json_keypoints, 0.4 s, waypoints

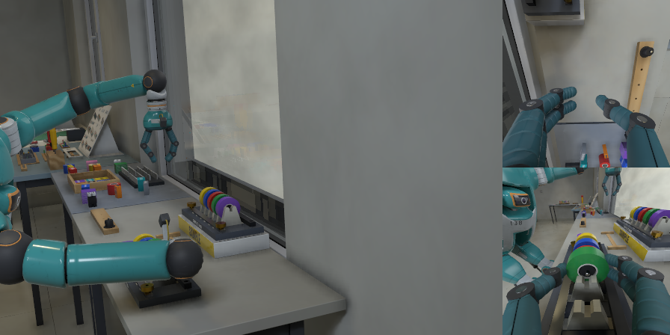R 514 -266 78, -23 95 -23, 97 24 2, 52, tips 0 -34 145, 12 34 147, -12 36 147. L 539 330 192, -1 1 -100, -99 -16 0, 28, tips 0 23 145, 12 -22 147, -12 -22 147. Base. Camera 547 -1529 487, 14 97 -18, 99 -16 -6
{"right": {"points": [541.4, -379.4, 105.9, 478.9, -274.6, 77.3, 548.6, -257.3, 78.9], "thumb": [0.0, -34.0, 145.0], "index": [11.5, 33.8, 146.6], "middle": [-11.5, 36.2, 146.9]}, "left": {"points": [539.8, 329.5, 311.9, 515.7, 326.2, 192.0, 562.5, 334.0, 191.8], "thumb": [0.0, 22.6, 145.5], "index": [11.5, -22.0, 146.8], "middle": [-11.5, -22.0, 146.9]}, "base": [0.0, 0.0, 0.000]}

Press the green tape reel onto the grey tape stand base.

{"right": {"points": [541.4, -379.3, 96.5, 486.1, -272.8, 68.0, 541.5, -259.1, 69.2], "thumb": [0.0, -9.4, 137.3], "index": [11.5, 14.7, 142.5], "middle": [-11.5, 15.1, 142.8]}, "left": {"points": [539.7, 329.5, 311.9, 516.0, 326.3, 192.0, 562.2, 334.0, 191.8], "thumb": [0.0, 22.2, 144.9], "index": [11.5, -21.5, 146.6], "middle": [-11.5, -21.9, 146.9]}, "base": [0.0, 0.1, 0.000]}
